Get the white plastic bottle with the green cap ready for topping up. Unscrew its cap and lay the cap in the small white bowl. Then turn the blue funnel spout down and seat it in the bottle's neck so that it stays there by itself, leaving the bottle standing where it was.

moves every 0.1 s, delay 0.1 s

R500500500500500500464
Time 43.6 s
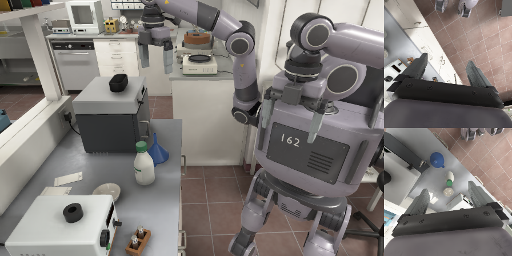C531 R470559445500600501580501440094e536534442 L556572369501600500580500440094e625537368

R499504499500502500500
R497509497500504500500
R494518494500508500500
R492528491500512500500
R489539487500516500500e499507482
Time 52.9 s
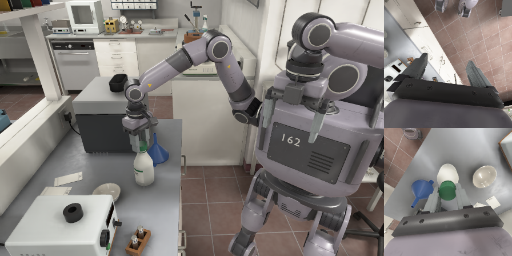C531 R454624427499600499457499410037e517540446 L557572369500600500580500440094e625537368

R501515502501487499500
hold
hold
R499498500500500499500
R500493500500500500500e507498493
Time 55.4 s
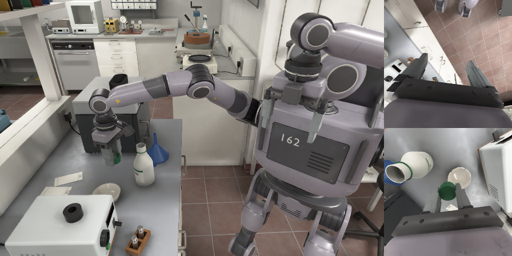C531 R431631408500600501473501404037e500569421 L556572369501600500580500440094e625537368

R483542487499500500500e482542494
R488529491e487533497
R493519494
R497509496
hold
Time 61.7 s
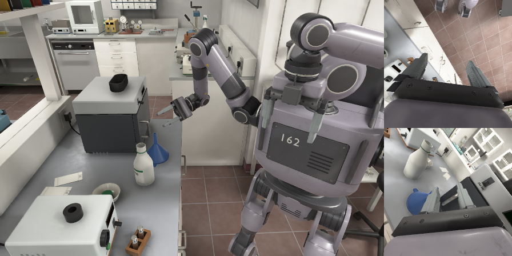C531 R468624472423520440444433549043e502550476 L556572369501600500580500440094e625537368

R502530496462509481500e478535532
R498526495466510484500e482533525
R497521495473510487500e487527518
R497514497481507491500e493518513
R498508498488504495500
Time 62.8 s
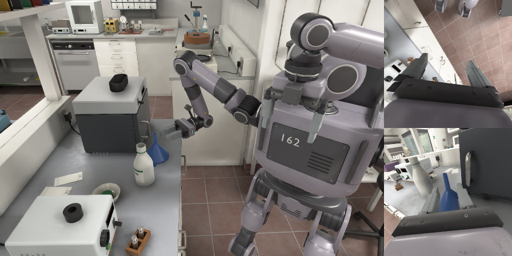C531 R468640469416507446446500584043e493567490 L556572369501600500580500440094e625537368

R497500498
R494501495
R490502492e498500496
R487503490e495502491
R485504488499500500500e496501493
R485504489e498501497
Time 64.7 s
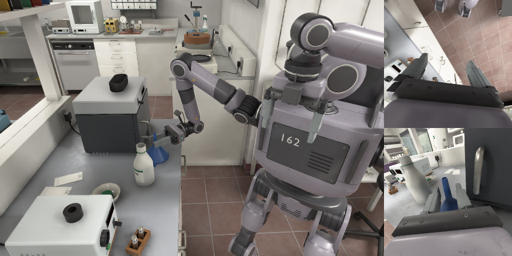C531 R457642461416507446446500584018e491567484 L556572369501600500580500440094e625537368

hold
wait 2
R501498498500498500500
R503494495500497500500
R505488492500495500500
R507483490501493501500
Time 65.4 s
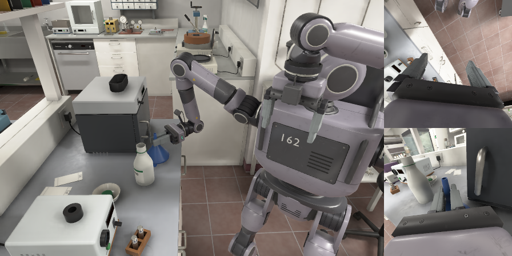C531 R458640460418507443443500582017e492565482 L556572369501600500580500440094e625537368

R509479487503491502500
R511477486505490505500
R511476485510488510500
R512476485516487516500
R511477485521486522500
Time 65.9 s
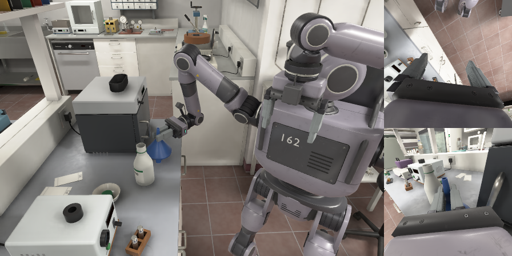C531 R463629453429507430430484569017e497554471 L556572369501600500580500440094e625537368

R511479486523485527500
R508481487525486531500e509489482
R505483487524489533500e513486492
R500485486524492535500e512489493
R495488485524494537500e508493487
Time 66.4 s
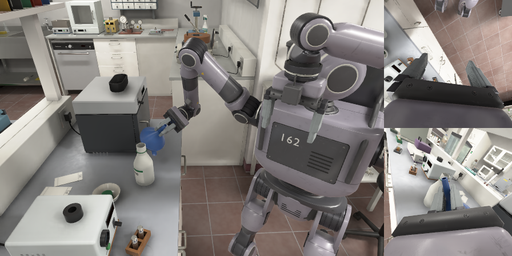C531 R467618446444506417443425534017e502548463 L556572369501600500580500440094e625537368

R491490485523496538500
R489491485522498538500
R489492485522499539500e504498487
R489492485523499539500e507495495
R489491485523500538500e506496493
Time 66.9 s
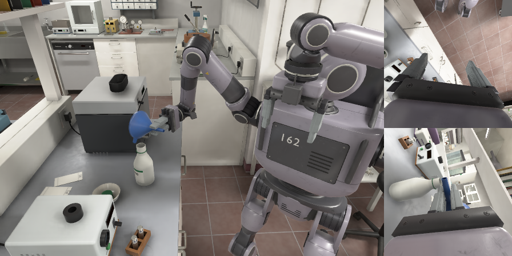C531 R462613437446502416508401493017e505546456 L556572369501600500580500440094e625537368

R489491485523500539500e503499484
R489492485523501539500e501503479
R488492485522501539500e503500489
R488492485522501538500e504499491
R489492486522502538500e503502484
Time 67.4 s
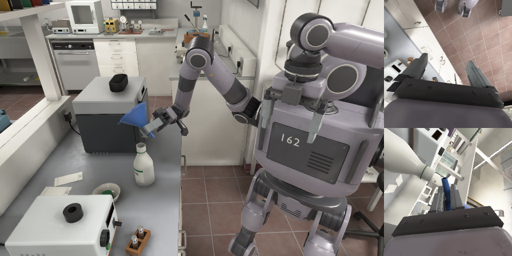C531 R456609429446497416568440459017e507546449 L556572369501600500580500440094e625537368

R491495487520502534500e500506478
R492498489517502528500e498508480
R494502493512502521500e496508486
R496504495507501514500
R498505498503501506500
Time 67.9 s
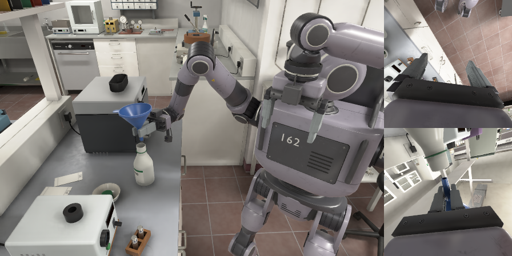C531 R452607423446493416584496446017e505550440 L556572369501600500580500440094e625537368

R499505500
R500503500500500500500
hold
hold
hold
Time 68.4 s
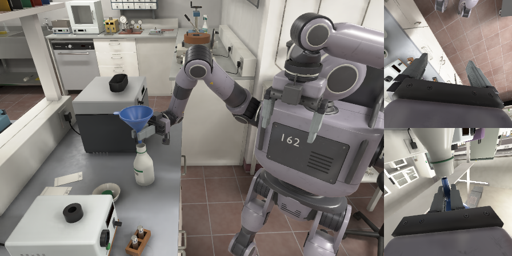C531 R451609423446493416584500446017e504551440 L556572369501600500580500440094e625537368

hold
R502502499501500500500
R502504498
R502506499
R500507500
R500509500
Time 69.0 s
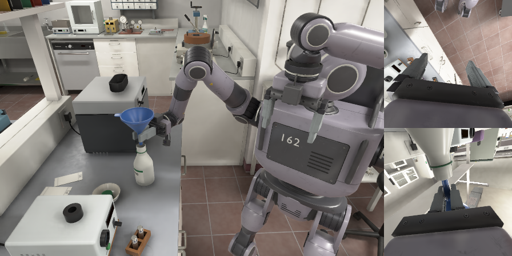C531 R452611423446494416584500446017e503552439 L556572369501600500580500440094e625537368

R500511500
R500511500
R500507500
R500503500
R500501500
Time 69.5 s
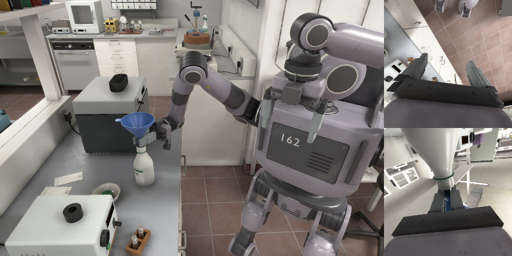C531 R452616423446494416584500446017e500555439 L556572369501600500580500440094e625537368

hold
hold
R500500500500500500529
hold
hold
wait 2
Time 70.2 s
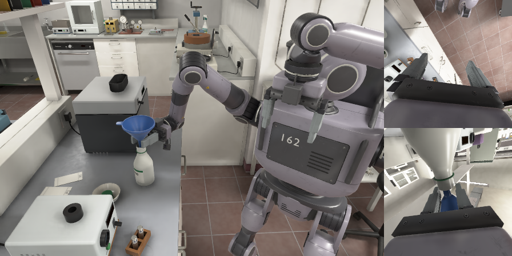C531 R452616423446494416584500446046e500556439 L556572369501600500580500440094e625537368

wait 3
R500501500
R500503500
R500506500
R500508500e494505504
R500509500
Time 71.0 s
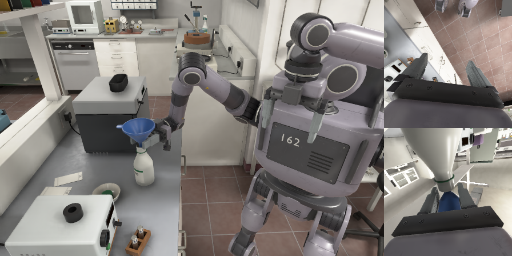C531 R452617423446494416584500446046e498557440 L556572369501600500580500440094e625537368

R500509500
R500507499
R499504499
R500502500
hold
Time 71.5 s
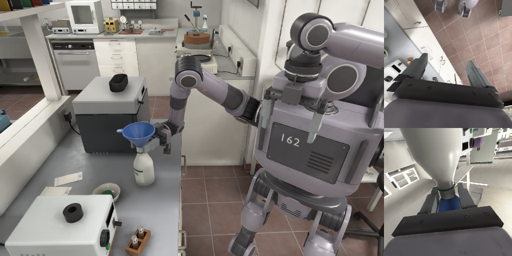C531 R452621422446494416584500446046e496559440 L556572369501600500580500440094e625537368

hold
hold
R501500502500500500540
R503500505500500500540
R507500511500500500540
R510500516499500499540e496498516
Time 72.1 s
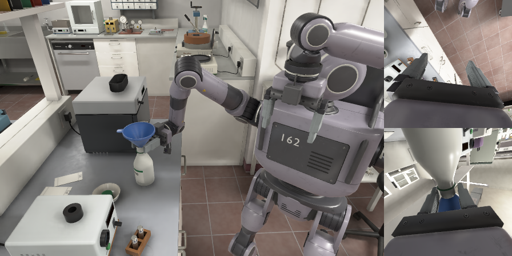C531 R453621424446494416584500446046e496560441 L556572369501600500580500440094e625537368

R514500523498500498540e495494531
R518500528498500497531e496493539
R519500530498499497500e498494540
R518500527497499497500e500495539
R514500521498500497500e501497529
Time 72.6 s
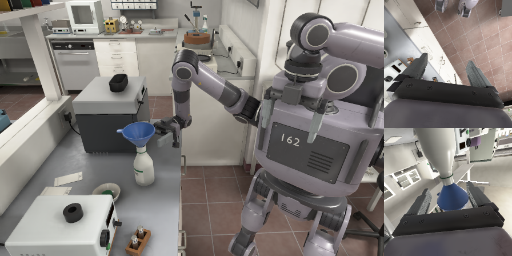C531 R461621437446494416584495446093e494557460 L556572369501600500580500440094e625537368

R509500513499500498500e501498518
R504500506e501499508
R501500502
hold
hold
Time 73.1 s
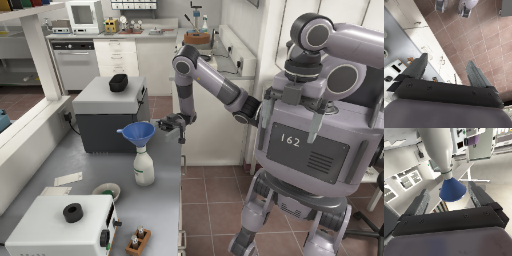C531 R465621443446494416584492446094e494556464 L556572369501600500580500440094e625537368

hold
hold
hold
hold
hold
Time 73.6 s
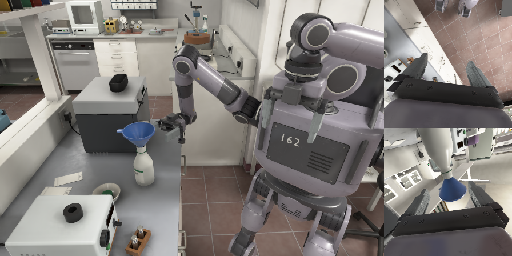C531 R465621442446494416584492447094e494556464 L556572369501600500580500440094e625537368

hold
hold
hold
hold
hold
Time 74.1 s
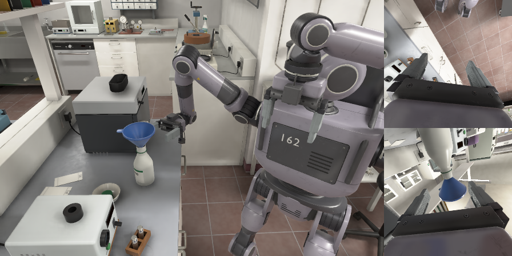C531 R465621442446494416584492447094e494556464 L556572369501600500580500440094e625537368

done
